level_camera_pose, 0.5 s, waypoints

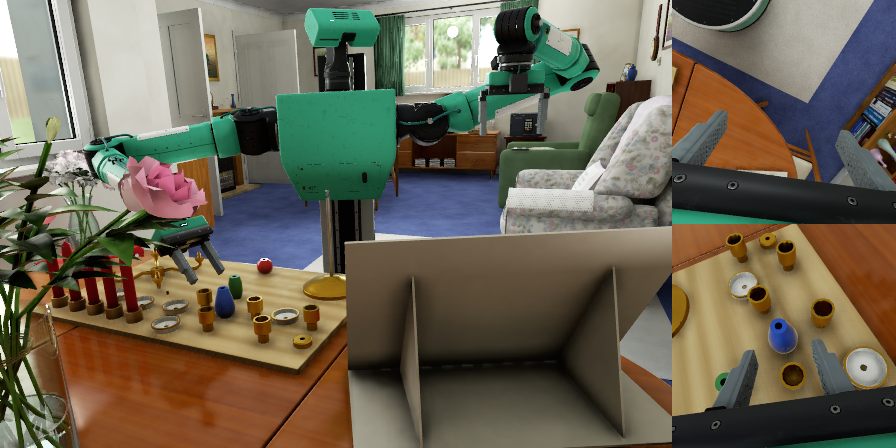R -280 330 898, 54 71 -45, -64 0 -77, 55. L 379 82 1043, 0 100 0, 99 0 -10, 110. Base. Camera 427, -1 26 97, 100 5 0
R430583474554571455436500423055 L595521511500600500599500490110 B500500500

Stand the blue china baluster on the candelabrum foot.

R439598468554571455436500423055
